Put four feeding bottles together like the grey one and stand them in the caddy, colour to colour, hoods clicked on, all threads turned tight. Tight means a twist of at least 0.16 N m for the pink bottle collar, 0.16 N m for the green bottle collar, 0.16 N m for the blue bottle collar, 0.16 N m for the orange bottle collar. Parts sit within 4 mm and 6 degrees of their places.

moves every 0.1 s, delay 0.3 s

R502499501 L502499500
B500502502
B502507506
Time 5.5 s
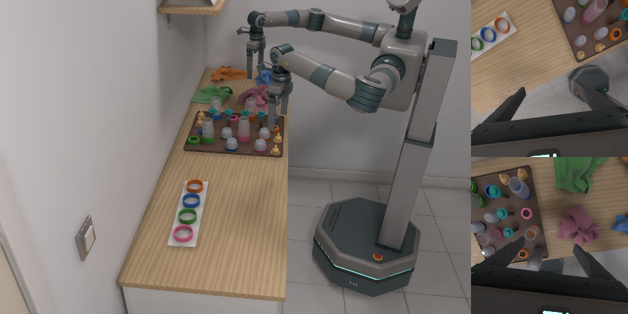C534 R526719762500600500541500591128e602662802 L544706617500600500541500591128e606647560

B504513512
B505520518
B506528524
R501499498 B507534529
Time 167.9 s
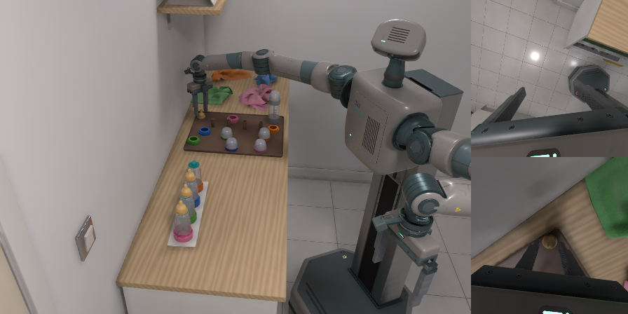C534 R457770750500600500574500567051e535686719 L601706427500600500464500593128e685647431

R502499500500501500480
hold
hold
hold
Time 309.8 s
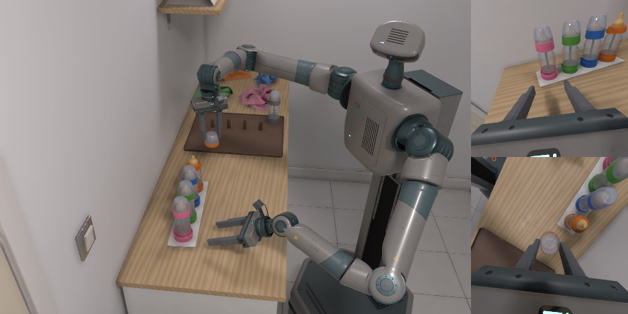C534 R477726618501600501406501465052e516672696 L485763523413543526529500596077e614748459

R480502472
R490504487
R496503496
hold
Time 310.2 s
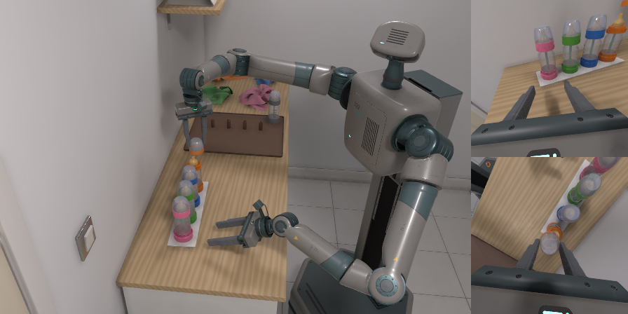C534 R465723600501600501406502465052e506668675 L485763523413542526529500596077e614748459

R501500500
hold
R501499500500500501500
hold
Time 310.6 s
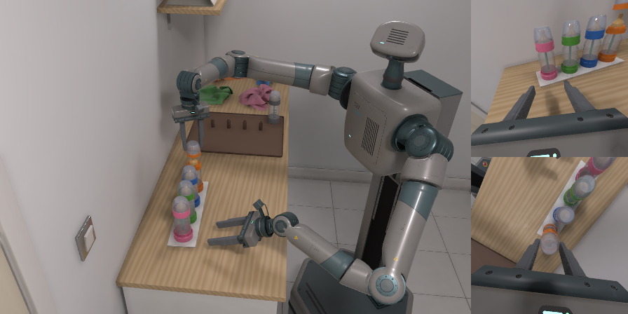C534 R463724598500600500406501465052e505669671 L485763523413542526529500596077e614748459

hold
R501506500
R501514500
R501525501
R500530501
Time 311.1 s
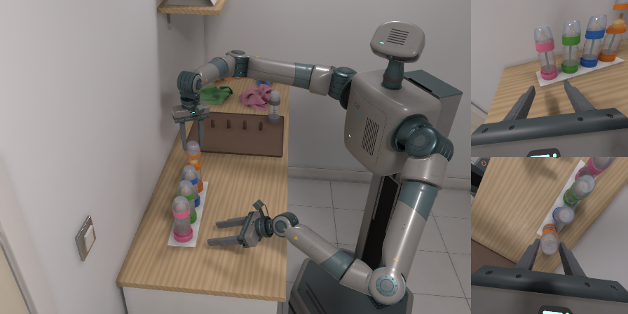C534 R463724598500600500406500465052e505669671 L485763523413542526529500596077e614748459

R500529501
R501524501
R501519500499500500497
R501517500
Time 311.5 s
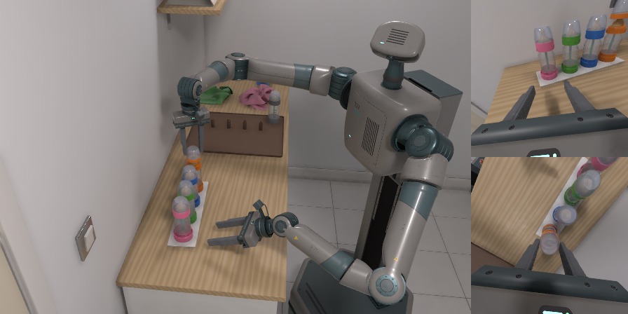C534 R463731598500600500406500465052e505673672 L485763523413542526529500596077e614748459

R501517500500500500500
R501520500
R501520499
hold
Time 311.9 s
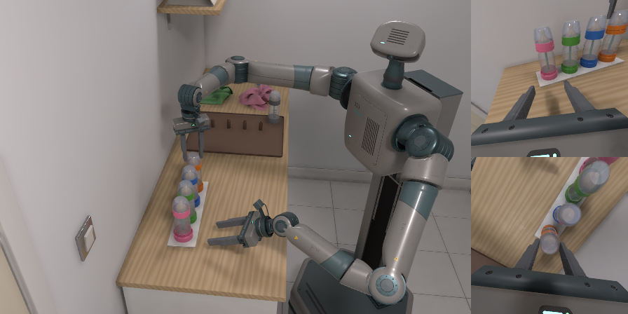C534 R462737599500600500406499465053e505676672 L485763523413542526529500596077e614748459

hold
hold
hold
R501508501
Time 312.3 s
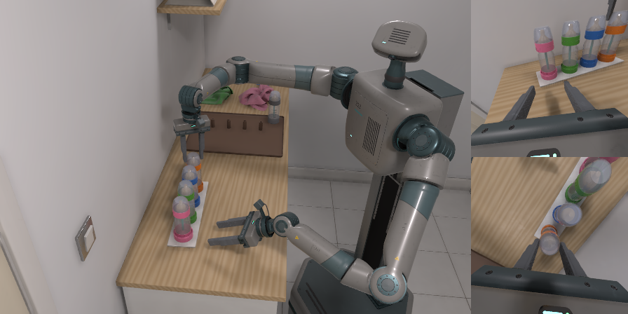C534 R462738599499600500406499465054e505677672 L486763523413542526529500596077e614748459

R501500501500500499516
R501499501
R502495500
hold
hold
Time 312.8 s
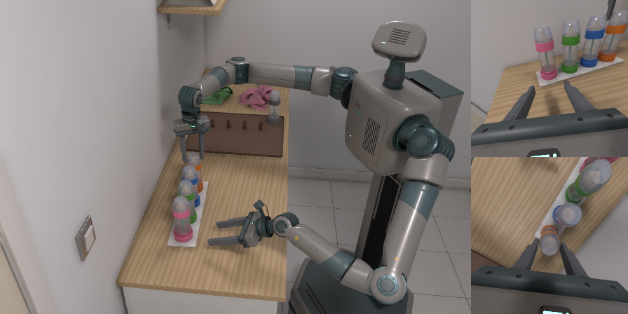C534 R462739599500600500406500465070e505677672 L485763523413542526529500596077e614748459

hold
hold
hold
hold
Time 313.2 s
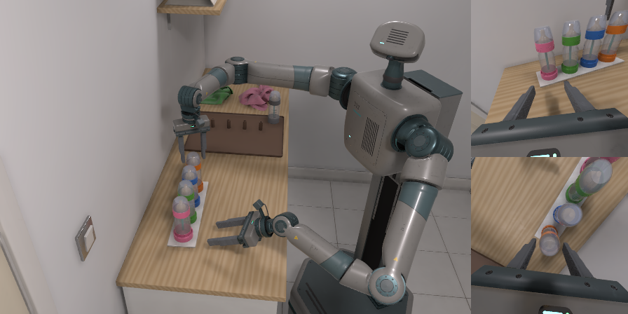C534 R463738599500600500406500465070e505676672 L485763523413542526529500596077e614748459

hold
R501490500
R502479501
R510462504
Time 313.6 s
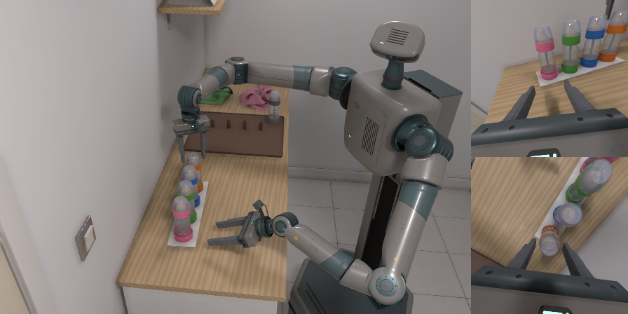C534 R462738599500600500406500465070e505676672 L485763523413542526529500596077e614748459

R521451508500500500506
R538450516
R552458523
R561470528e517486538
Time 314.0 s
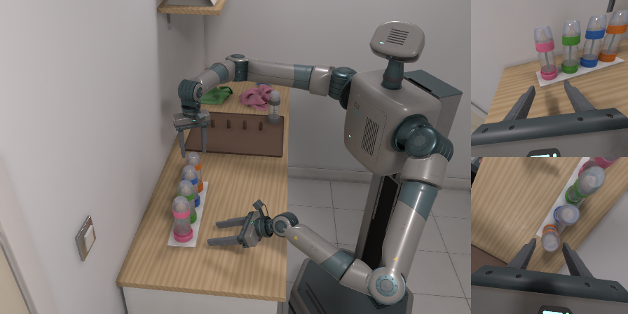C534 R464730599500600500406500465070e506674673 L485763523413542526529500596077e614748459

R562482528
R549495521
R533507513
R517509506
